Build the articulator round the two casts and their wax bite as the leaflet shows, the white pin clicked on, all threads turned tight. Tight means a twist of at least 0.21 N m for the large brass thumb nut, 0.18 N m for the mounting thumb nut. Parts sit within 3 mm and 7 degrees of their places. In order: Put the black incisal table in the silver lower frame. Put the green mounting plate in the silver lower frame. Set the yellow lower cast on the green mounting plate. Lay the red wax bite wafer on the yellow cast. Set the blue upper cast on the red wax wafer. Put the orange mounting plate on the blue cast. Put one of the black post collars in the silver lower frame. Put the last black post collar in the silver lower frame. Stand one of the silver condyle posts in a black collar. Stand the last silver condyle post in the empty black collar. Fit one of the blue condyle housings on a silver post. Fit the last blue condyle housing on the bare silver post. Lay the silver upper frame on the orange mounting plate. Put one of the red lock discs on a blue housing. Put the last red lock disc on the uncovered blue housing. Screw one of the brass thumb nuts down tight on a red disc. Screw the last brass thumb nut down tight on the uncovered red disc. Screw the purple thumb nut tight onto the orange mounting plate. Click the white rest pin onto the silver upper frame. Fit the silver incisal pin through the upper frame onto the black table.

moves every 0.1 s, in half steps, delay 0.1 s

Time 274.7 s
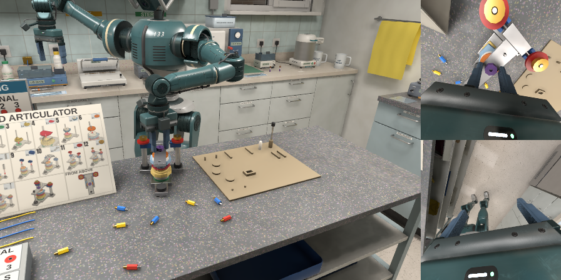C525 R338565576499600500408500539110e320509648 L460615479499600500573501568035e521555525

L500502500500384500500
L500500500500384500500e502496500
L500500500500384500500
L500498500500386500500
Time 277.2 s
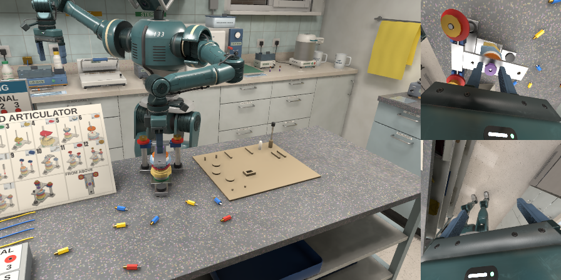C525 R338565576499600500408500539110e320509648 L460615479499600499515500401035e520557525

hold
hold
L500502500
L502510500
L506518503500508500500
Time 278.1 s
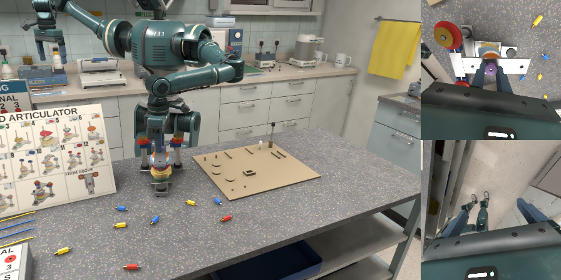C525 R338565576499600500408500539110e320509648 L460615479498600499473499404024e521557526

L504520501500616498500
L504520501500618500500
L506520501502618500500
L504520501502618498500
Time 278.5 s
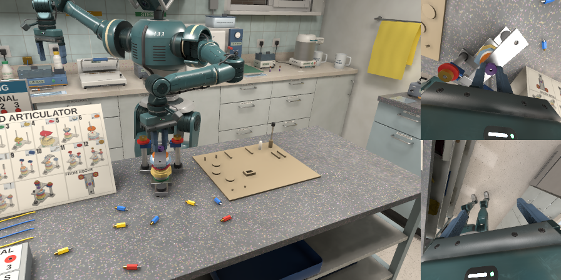C525 R338565576499600500408500539110e320509648 L460615480499600499415498447024e521557526

L504520501500616498500e500498500
L504520501500618500500e502496500
L504520501500618500500
L504520501500618500500
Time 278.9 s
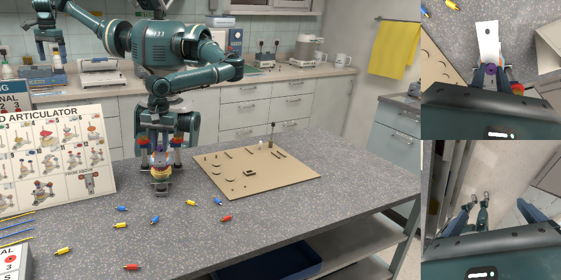C525 R338565576499600500408500539110e320509648 L460615480499600499404499529024e521556525

L504520501502618498500
L504520501502616498500
L502520500500616500500
L504520503500618500500
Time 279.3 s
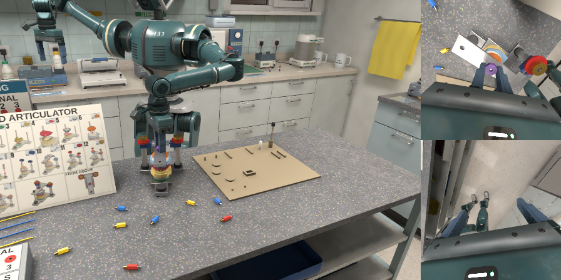C525 R338565576499600500408500539110e320509648 L460615479499600499458500591024e521556525

L502520502502618500500
L502520500502618498500
L502520502502618498500
L504520503502618500500e502498500
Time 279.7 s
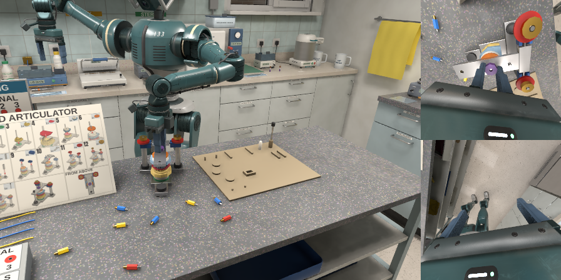C525 R338565576499600500408500539110e320509648 L460615479499600499540501592024e521556525

L504520503502616500500
L504520503502618500500
L504520503502618498500
L504520503502616498500
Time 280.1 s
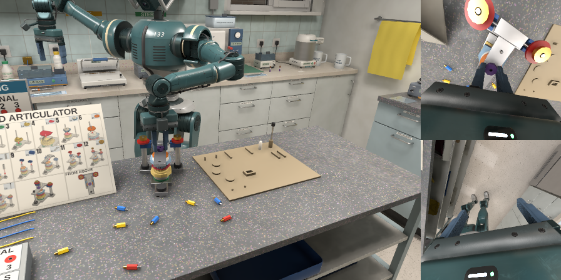C525 R338565576499600500408500539110e320509648 L460615479499600499595502531024e521555525

L504520503502616498500
L504520503502610500500
L502512502502570500500
L500504500502528498500
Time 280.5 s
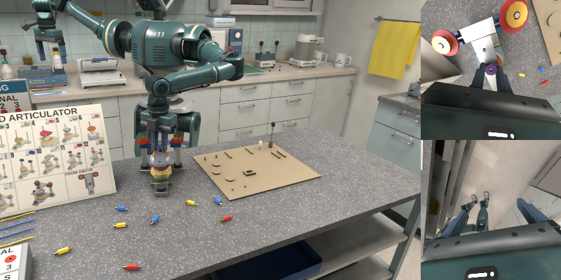C525 R337565576499600500408500539110e320509648 L460615479499600499587501451024e521555525

hold
L500504500500502500511
hold
hold
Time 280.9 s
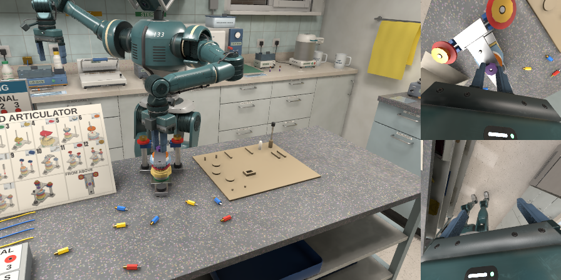C525 R338565576499600500408500539110e320509648 L460615479499600500581500441024e520555525

hold
L500500500500492500500
L500498500500452500500
L500498500500410500500e500496500
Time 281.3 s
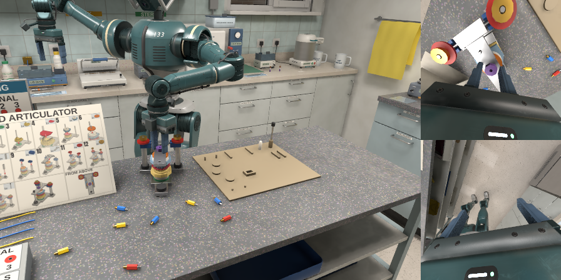C525 R338565576499600500408500539110e320509648 L460615479499600499582500442035e520555525

L500500500500390500500
L500500500500386500500
L500500500500384500500
L500500500500384500500
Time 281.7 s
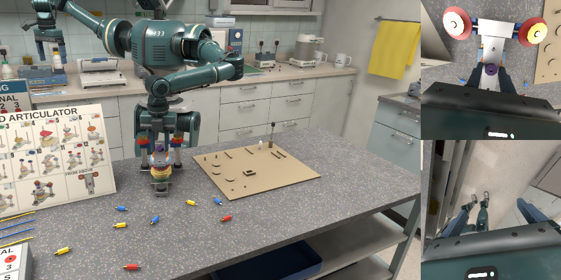C525 R338565576499600500408500539110e320509648 L460615479499600499599501511035e520555525

L500500500500384500500e502494500
L500500500500384500500
L500500500500384500500
L500500500502384500500
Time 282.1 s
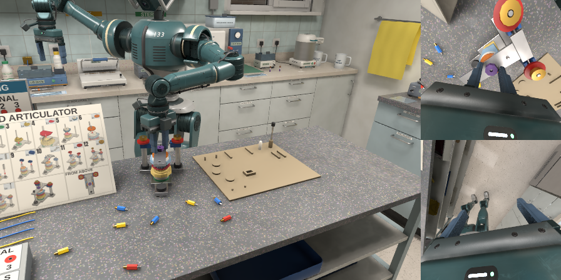C525 R338565576499600500408499540110e320509648 L460615479499600499557501582035e520554525

L502500500500384500500
L500500500500384500500
L500500500500384500500
L500500500500384500500
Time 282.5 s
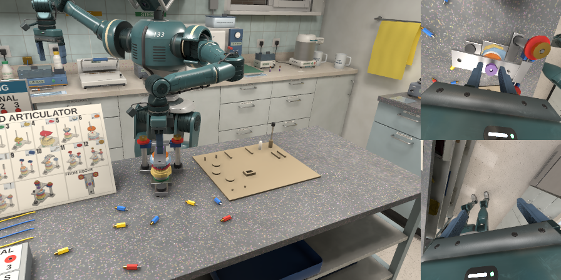C525 R338565576499600500408499539110e320509648 L460615479499600499476500597035e521555525

L500502500500384498500
L500502500500384498500
L500500500500384500500e500496500
L500500500500386500500
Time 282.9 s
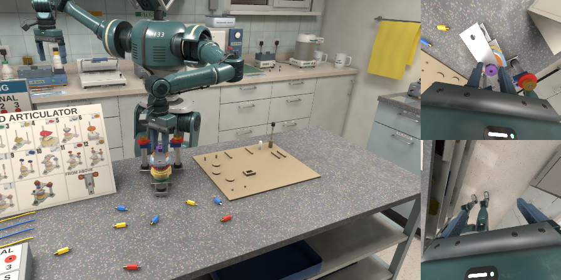C525 R338565576499600500408499539110e320509648 L460615479499600500411500546035e520556525

L500500500500386500500
L500502500500384500500
L500498500500384500500
L500500500500384498500
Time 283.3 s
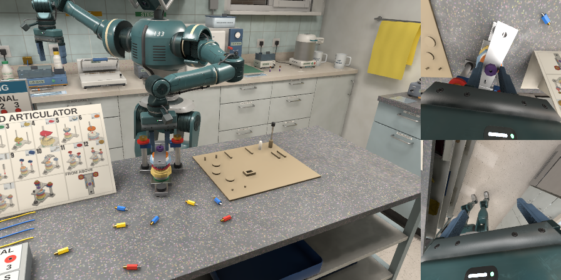C525 R338565576499600500408500539110e320509648 L460615479499600499406499465035e521556525

L500500500500384498500
L500500500500384500500e502496500
L500500500500384500500
L500500500500390500500
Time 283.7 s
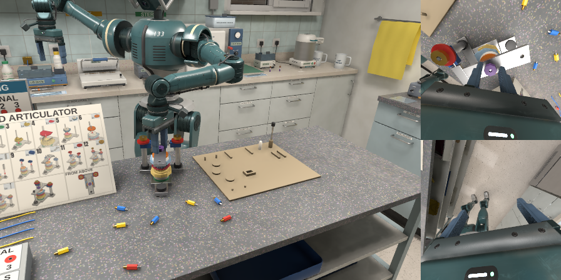C525 R338565576499600500408500540110e320509648 L460615479499600499464499407035e520556525

L500500500500430500500
hold
hold
hold
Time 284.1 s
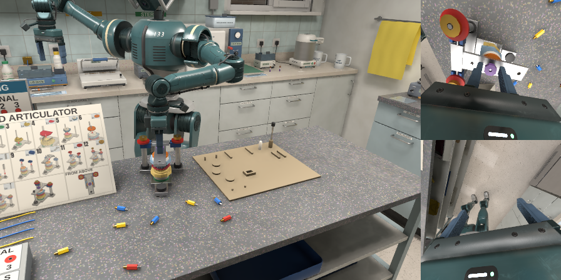C525 R338565576499600500408500539110e320509648 L460615479499600499515499401035e521557525

L498500500
L498500500500500500465
hold
hold
hold
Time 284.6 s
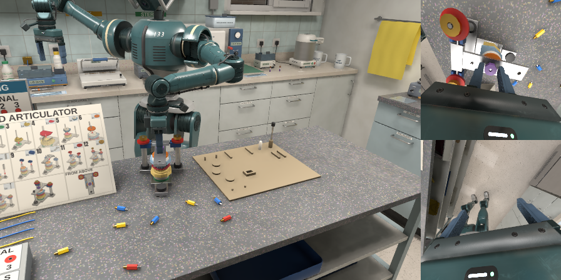C525 R338565576499600500408499539110e320509648 L460615479499600499515500401025e520557525

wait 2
L500502500
L502510500
L506518503500508500500
L506520503502546500500
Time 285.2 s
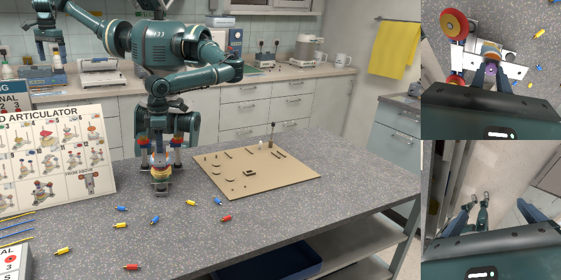C525 R338565576499600500408500539110e320509648 L460615479499600499514499401024e520557525

L506520503502590498500
L504520503502612498500
L504520503502618498500
L506520501502618498500
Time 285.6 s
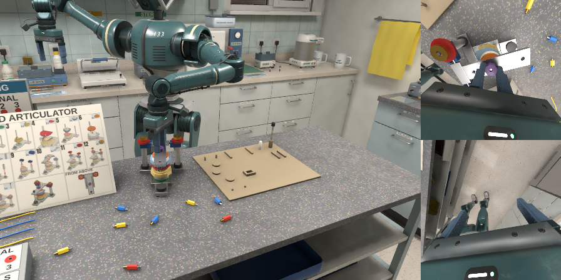C525 R338565576499600500408500539110e320509648 L460615479499600499453498412024e521557526

L506520501502618498500
L506520501500616498500e502496500
L504520501500616498500
L504520501500618498500
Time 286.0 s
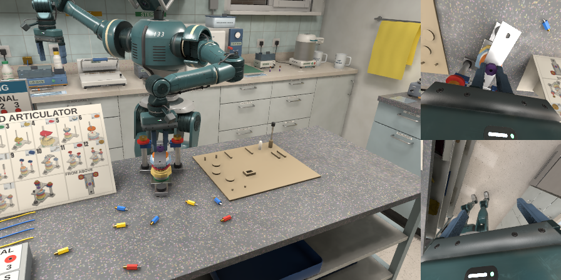C525 R338565576499600500408500539110e320509648 L460615480499600499403498477024e521556525

L504520501502618498500
L504520501502616500500
L504520501500616500500
L504520501500618500500
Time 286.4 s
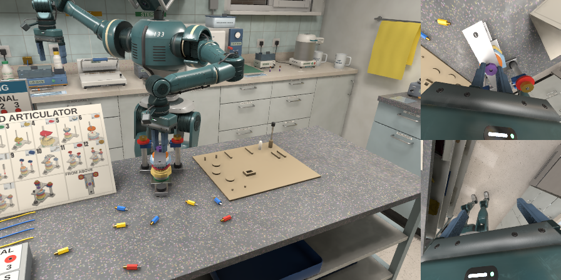C525 R338565576499600500408500539110e320509648 L460615480499600499418499557024e521556525

L504520501500618498500
L502520500500616498500
L502520500500618500500
L502520500502618500500e500496500
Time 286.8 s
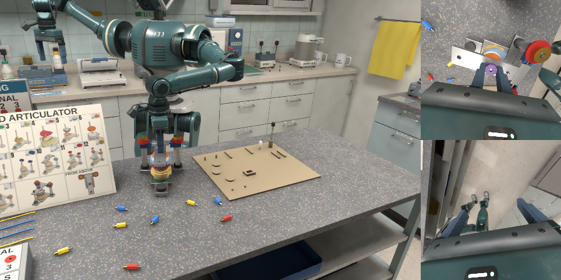C525 R338565576499600500408500539110e320509648 L460615480499600499488501599024e521556525

L502520500502618500500
L502520502500618500500
L502520502500618500500
L502520502502618500500
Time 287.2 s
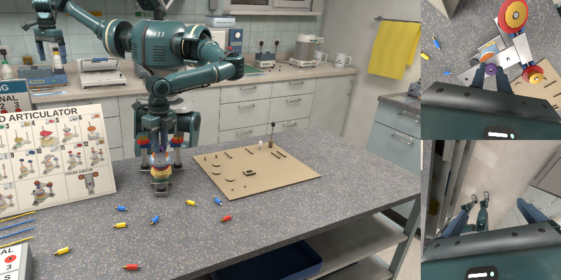C525 R338565576499600500408500539110e320509648 L460615479499600499567502574024e521555525

L502520502502616498500
L504520503502616498500
L504520503502618500500
L504520503502618500500
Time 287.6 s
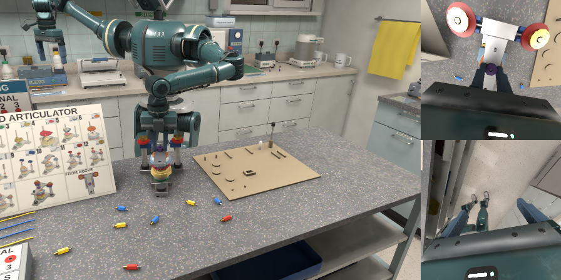C525 R337565576499600500408500539110e320509648 L460615479499600499600501500024e521555525

L504520503502608500500
L502512500502570498500
L500504500502528498500
hold
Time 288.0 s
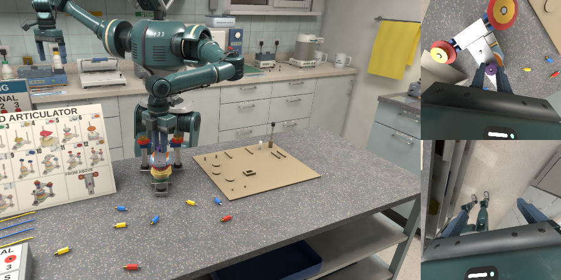C525 R338565576499600500408500539110e320509648 L460615479499600499581500441024e521555525

L500502500500502500511
hold
hold
L500502500
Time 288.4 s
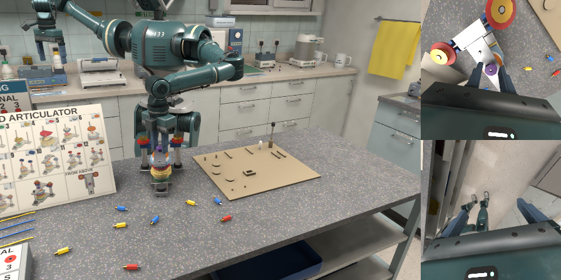C525 R338565576499600500408500539110e320509648 L460615479499600499580500440035e520555525

L500500500500492500500
L500500500500452500500e500496500
L500498500500412500500
L500498500500390500500
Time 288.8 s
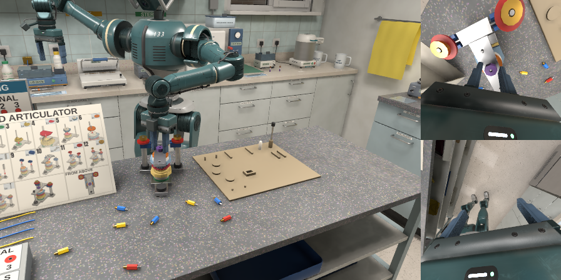C525 R338565576499600500408499539110e320509648 L460615479499600499592500461035e520555525

L500500500500386500500
L500502500500386500500
L500502500500386500500e500498500
L500500500500386500500
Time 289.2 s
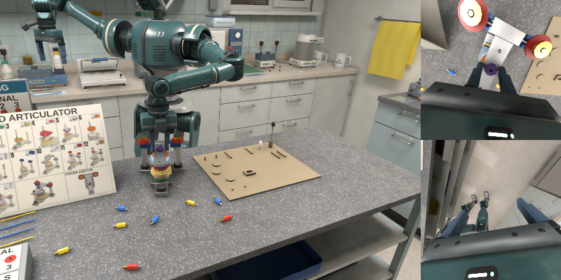C525 R338565576499600500408500539110e320509648 L460615479499600499591501541035e520555525

L500498500500386500500
L500500500500386500500
L500500500500386500500
L500502500500386500500
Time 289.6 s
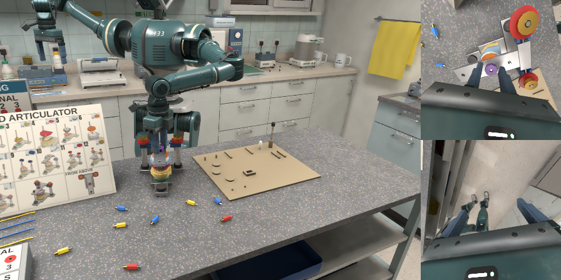C525 R338565576499600500408500539110e320508648 L460615479499600499531501595035e520555525

L500500500500386500500e502494500
L500500500500386500500
L500500500500386500500
L500500500500386498500
